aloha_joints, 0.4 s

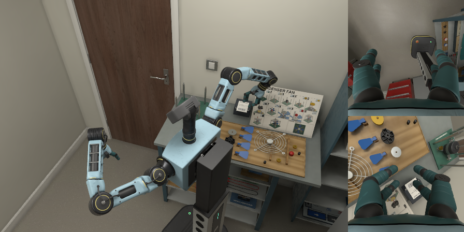R joints -7 143 -113 84 32 91 65, 34 -615 253, 36 29 -89, 93 -16 33, 30, tips 19 -24 131, 19 23 131, -19 23 131, -19 -23 131. L joints 127 80 -93 121 -65 115 -44, 339 322 314, 0 0 -100, 0 -100 0, 112, tips 19 66 131, 19 -66 131, -19 -66 131, -19 66 131. Torso joints 732. Base. Camera -515 736 1457, 49 -54 -69, -77 -64 -4
[2.225, 1.388, -1.627, 2.106, -1.142, 2.005, -0.761, 1.00, 0.019, 0.066, 0.131, 0.019, -0.066, 0.131, -0.019, -0.066, 0.131, -0.019, 0.066, 0.131, -0.115, 2.495, -1.969, 1.465, 0.559, 1.586, 1.139, 0.27, 0.019, -0.024, 0.131, 0.019, 0.023, 0.131, -0.019, 0.023, 0.131, -0.019, -0.023, 0.131, 0.732, 0.000, 0.000, 0.000]

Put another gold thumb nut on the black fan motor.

[2.225, 1.388, -1.626, 2.106, -1.142, 2.005, -0.760, 1.00, 0.019, 0.066, 0.131, 0.019, -0.066, 0.131, -0.019, -0.066, 0.131, -0.019, 0.066, 0.131, -0.155, 2.494, -2.223, 1.424, 0.542, 1.372, 0.967, 0.27, 0.019, -0.024, 0.131, 0.019, 0.023, 0.131, -0.019, 0.022, 0.131, -0.019, -0.022, 0.131, 0.732, 0.000, 0.000, 0.000]
